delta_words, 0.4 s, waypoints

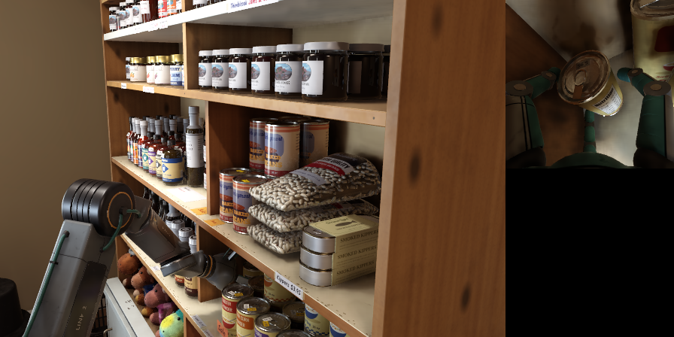R 1 563 1156, 74 45 50, -4 77 -63, 92, tips 0 -55 147, 46 27 147, -47 27 146. Camera 622, 0 21 98, 100 0 0

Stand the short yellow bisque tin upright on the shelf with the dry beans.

R right 0 close 26t500512499i484491498m516492499
